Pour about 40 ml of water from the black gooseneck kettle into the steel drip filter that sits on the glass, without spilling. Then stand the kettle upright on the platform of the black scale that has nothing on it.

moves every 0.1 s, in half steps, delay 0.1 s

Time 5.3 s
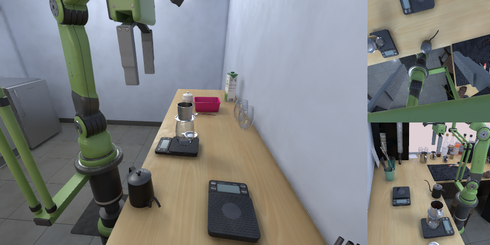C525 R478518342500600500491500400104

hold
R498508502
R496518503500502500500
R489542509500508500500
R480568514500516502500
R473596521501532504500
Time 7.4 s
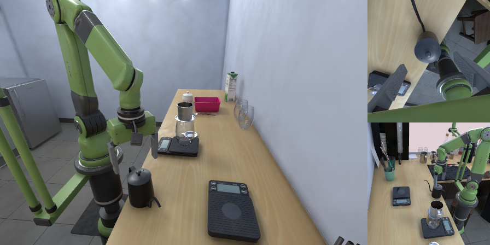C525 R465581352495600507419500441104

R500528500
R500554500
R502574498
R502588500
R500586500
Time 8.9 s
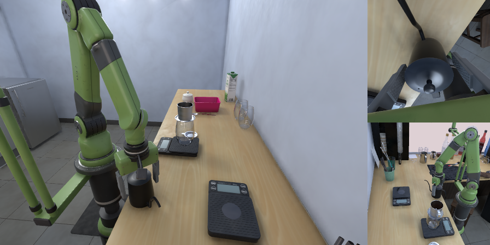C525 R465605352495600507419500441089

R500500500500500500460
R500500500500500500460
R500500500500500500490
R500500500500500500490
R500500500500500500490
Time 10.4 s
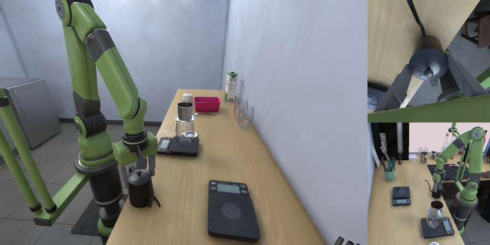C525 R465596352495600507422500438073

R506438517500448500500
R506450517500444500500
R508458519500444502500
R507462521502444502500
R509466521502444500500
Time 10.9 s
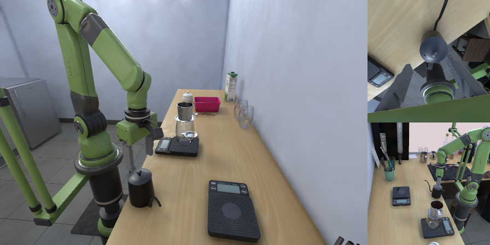C525 R467582356492600503455499410073

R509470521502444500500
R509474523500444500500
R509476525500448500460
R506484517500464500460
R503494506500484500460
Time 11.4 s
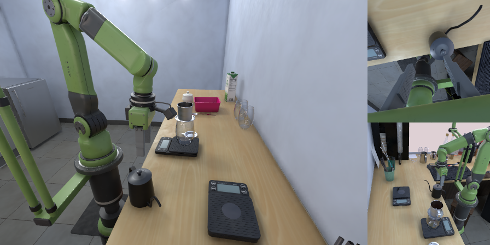C525 R469575362491600500500500400062

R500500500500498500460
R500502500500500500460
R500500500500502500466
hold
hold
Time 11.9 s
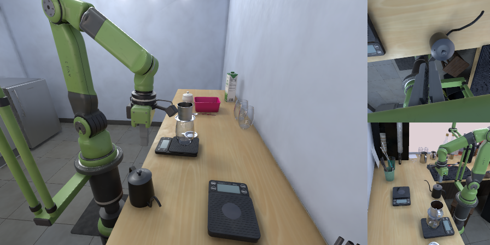C525 R469575362491600500503500400000

R497500494500504500540
R494500485500512500540
R491500479500528500540
R491502477500544500540
R491504475500562500540
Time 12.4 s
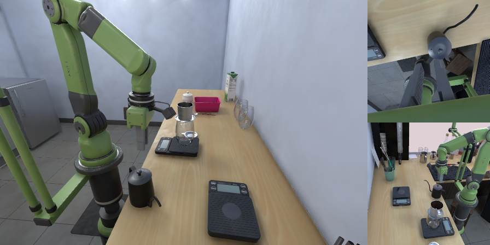C525 R468575359491600501490500400030

R491506475500572500540
R491508475500578500540
R493512477500578500538
R494518481500570500500
R494524487500558500500
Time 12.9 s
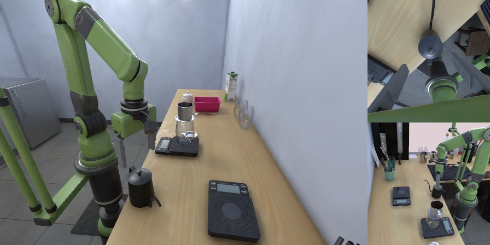C525 R466577353494600506435500424102

R497526492498538500500
R499524496498520500500
hold
R500506500
hold
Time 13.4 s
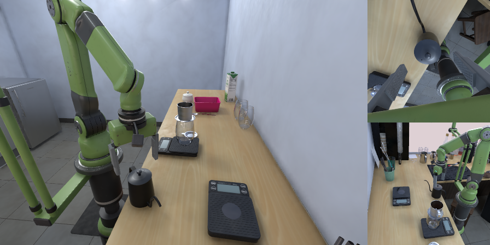C525 R465582352495600507419500441104

R500500500
hold
R500506500
R500518500
R500540500
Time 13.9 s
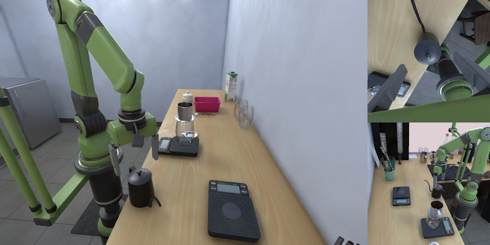C525 R466584352495600507419500441104

R500564500
R500584500
R500590500
R500578500
R500556500
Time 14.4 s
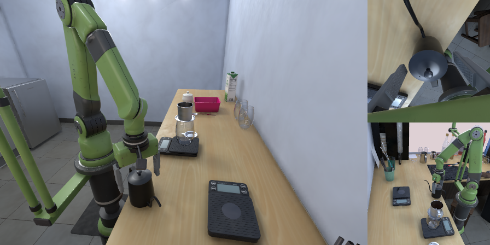C525 R466602352495600507419500441104

R500532500
hold
hold
hold
R500500500500500500460
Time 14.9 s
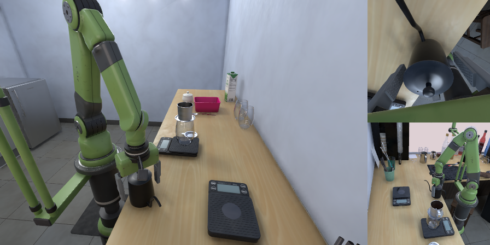C525 R466606352495600507419500441104

R500500500500500500460
R500500500500500500460
hold
R500500500500500500460
R500500500500500500460
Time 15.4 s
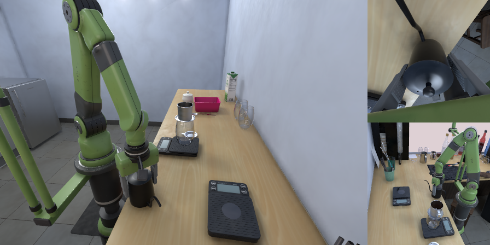C525 R466606352495600507419500441074

R500500500500500500460
R500500500500500500490
R500500500500500500490
R500500500500500500490
hold
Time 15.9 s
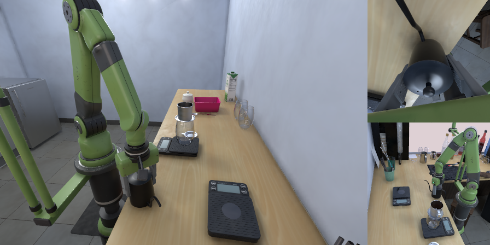C525 R466606352495600506419500441073

hold
hold
hold
hold
hold
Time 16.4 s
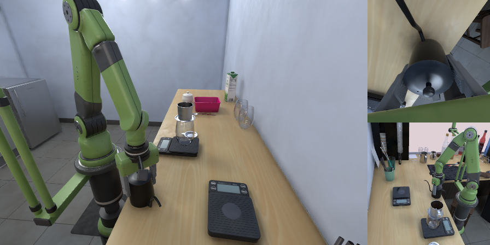C525 R466606352495600506419500441073

R500490500
R500478500
R502456500500496500500
R502438502500490500500
R503424508500474500500
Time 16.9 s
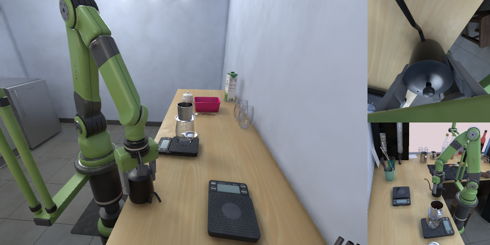C525 R466601352495600506420500440073

R504424513500460500500
R506434515500448500500
R508446517502446500500
R508456519502444500500
R508462519500446500500
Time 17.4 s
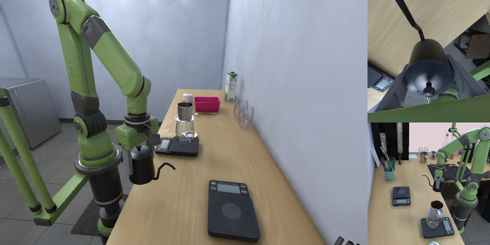C525 R467584356492600504451500413073

R507466521500444500500
R509468521500446500500
R509470521500444500500
R511472524500444500500
R511476526500444500500
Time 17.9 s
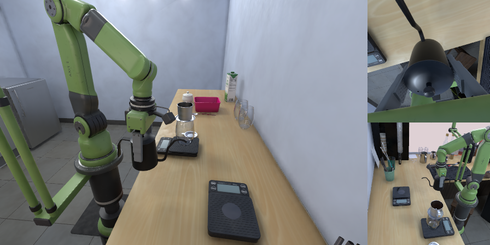C525 R469577360491600500492500400073

R513476528500446500500
R513478528500446500500
R512480530502446500500
R512480532500444500500
R514480534500444502500
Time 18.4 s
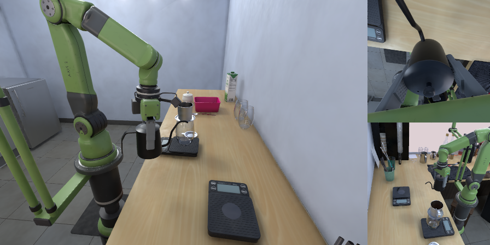C525 R472572368492600496542500409073

R516478536498446504500
R515478538497446506500
R517476542495448505500
R518474547493450507500
R522470549491460507500
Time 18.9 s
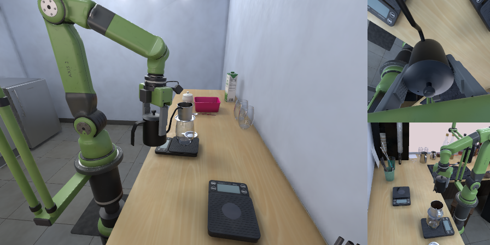C525 R475567377491599489575499434073

R520470549491470509500
R517476540493484507500
R511484528496494503500
R504492513
R501496504498500500500
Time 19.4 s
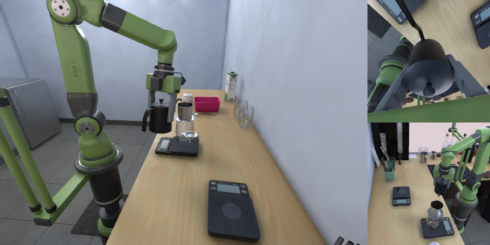C525 R479562386489598481586500448073

hold
hold
hold
R500494500496500503500
R500490500489500509500
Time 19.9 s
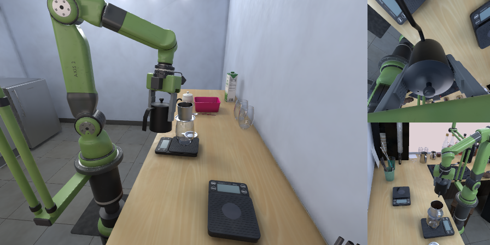C525 R479562386489597480586500448073

R500488500482500512500
R498488498478500511500
R498488500480500512500
R500488500485500510500
R502490500489500507500
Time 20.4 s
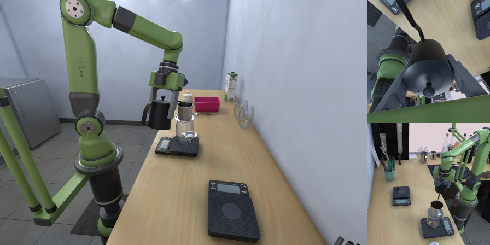C525 R479559386480592466586500448073

R500490500491500505500
hold
R500492500496500503500
R500494500
R500492500496500501500
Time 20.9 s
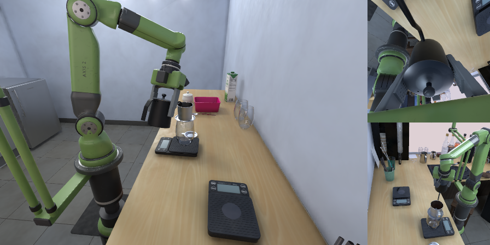C525 R479558386477589461586500448073

R500494500496500501500
R500494502496500503500
R500494500
R500492500496500503500
R500492500
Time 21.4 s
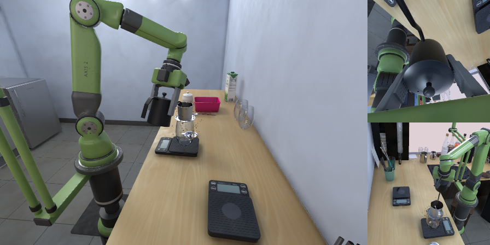C525 R479557386475588459586500448073

R502492502496500503500
R500492500496500503500
R500492500494500503500
R500492500494500503500
R502490502
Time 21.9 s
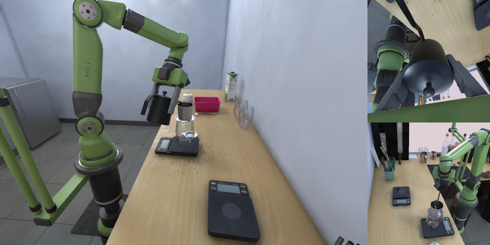C525 R479555386473585455586500448073

R502490502496500503500
R500490500494500503500
R500490500493500505500
R500490502494500503500
R502490502494500503500
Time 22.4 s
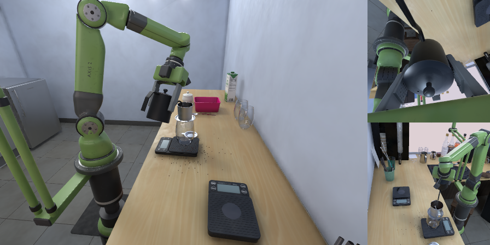C525 R479553386471582451586500448073

R502490502494500503500
R502490500493500505500
R500490502493500505500
R500490500494500503500
R500490502494500503500
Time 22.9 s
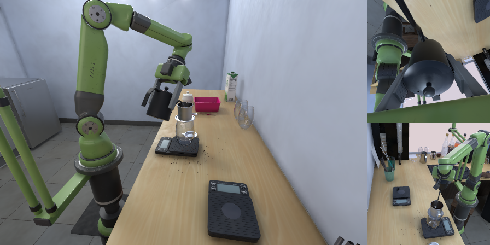C525 R479551387468579447586500448073

hold
R502494502496500503500
hold
hold
hold
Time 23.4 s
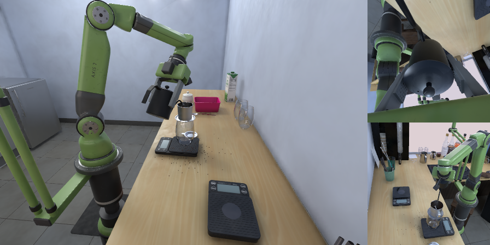C525 R480550387467576445586500448073

hold
hold
hold
hold
R500498500
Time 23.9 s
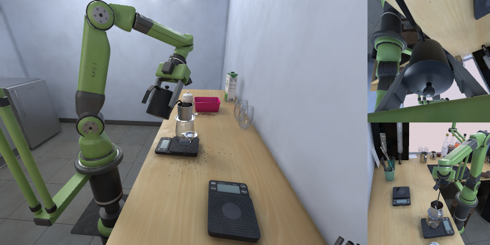C525 R480550387467576445586500448073

hold
hold
hold
hold
hold
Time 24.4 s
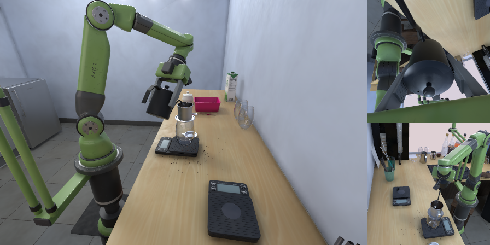C525 R480550387467576445586500448073

hold
hold
hold
hold
hold
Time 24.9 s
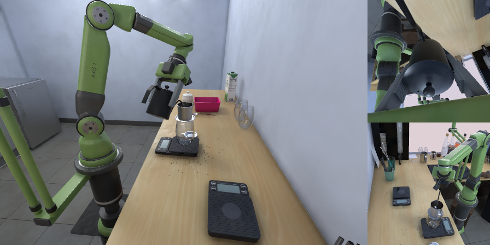C525 R480550387467576445586500448073

hold
hold
hold
hold
hold
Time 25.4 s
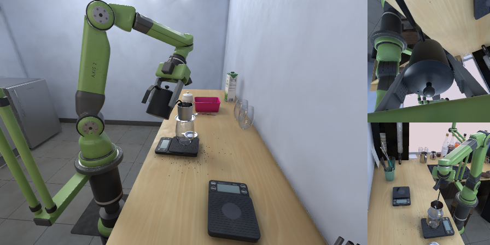C525 R480550387467576445586500448073

hold
hold
hold
hold
hold
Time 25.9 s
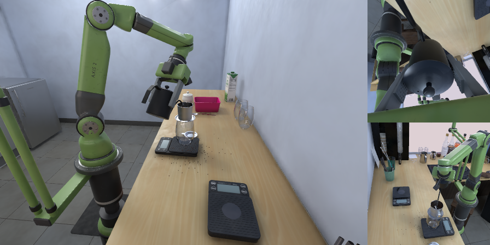C525 R480550387467576445586500448073

hold
hold
hold
hold
hold
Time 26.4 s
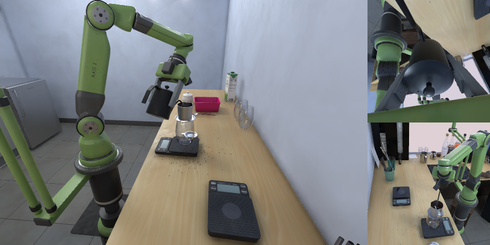C525 R480550387467576445586500448073

hold
hold
hold
hold
R500504500504500497500
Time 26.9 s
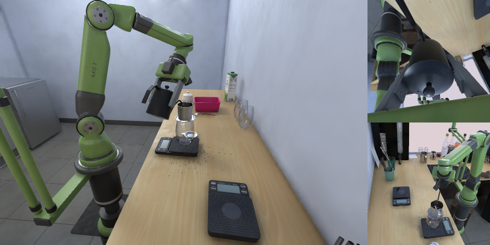C525 R480550387467576445586500448073

R498512498509500495500
R497524496517500490500
R497534496524500485500
R498540498533500480500
R500540500535500478500
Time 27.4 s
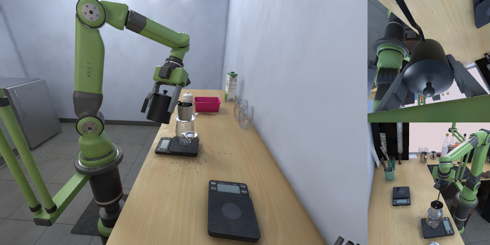C525 R479555386473585455586500448073

R502530500535500478500
R502520500531500480500
R502510502522500485500
R500506502513500490500
R500502502506500497500
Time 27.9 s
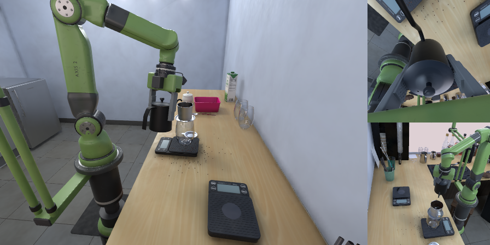C525 R479562386487597478586500448073

R500498500
hold
hold
hold
hold
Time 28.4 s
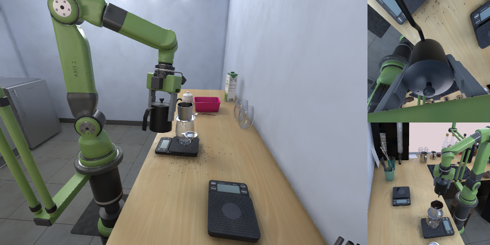C525 R479562386488597480586500448073

R507500495502500498500
R516502486506500497500
R530508472511500493500
R543512461513500492500
R561516445513500490500
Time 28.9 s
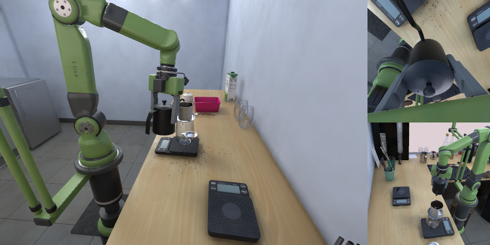C525 R483563383491598485586500448073

R573518433511500491500
R578520423507500495500
R579520419
R579522417
R579524415
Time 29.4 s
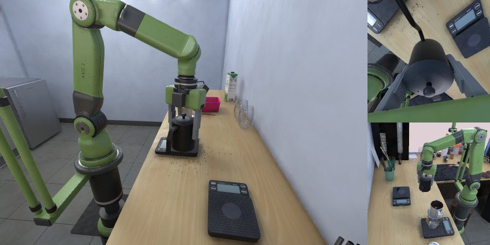C525 R501568366495600493585500448073

R577528417
R577530417
R577534419
R574540423
R570552428
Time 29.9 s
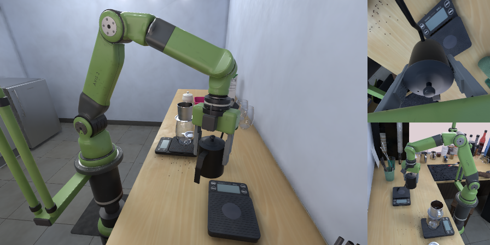C525 R519576346495600493585500448073

R563564435
R549572450
R534574468
R520562484
R509550493
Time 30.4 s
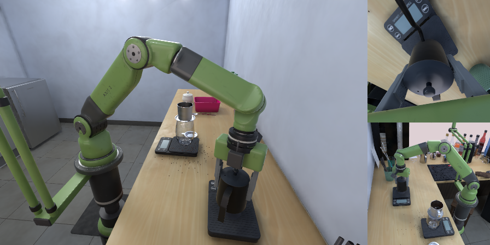C525 R531592334495600492586500448073

R502532498
R500522500
hold
hold
hold
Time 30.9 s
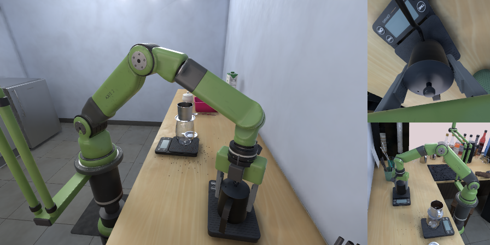C525 R532599333495600492585500448073

hold
R500500500500500500531
hold
hold
hold
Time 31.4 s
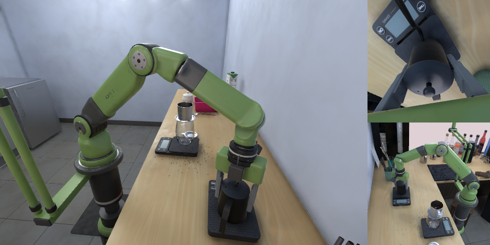C525 R532599333496600492586500448078

hold
hold
R500500500
R500488500
R500472500
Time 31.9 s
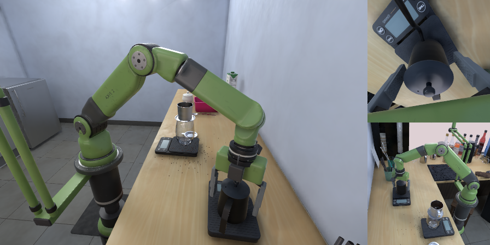C525 R532599333495600492585500448104

R500440500
R500416502
R500400502
R500406500
R500424500
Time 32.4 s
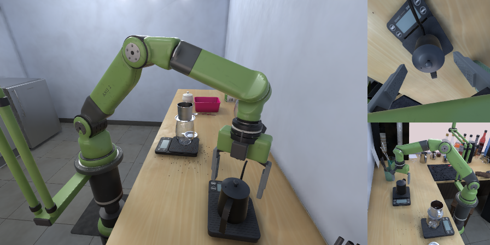C525 R532582333496600492586500448104

R500450500
R500476500
hold
hold
hold
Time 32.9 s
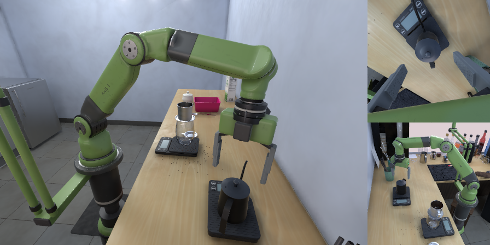C525 R532573333495600492586500448104

hold
hold
hold
hold
hold
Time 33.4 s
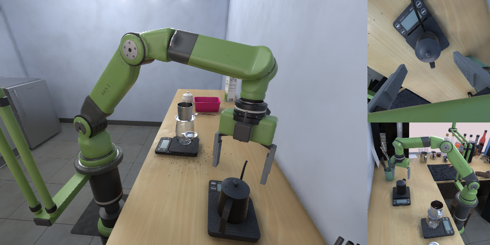C525 R532573333495600492585500448104

hold
hold
hold
hold
hold
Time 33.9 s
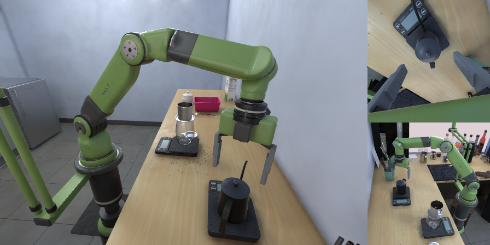C525 R532573333495600492585500448104

hold
hold
hold
hold
hold
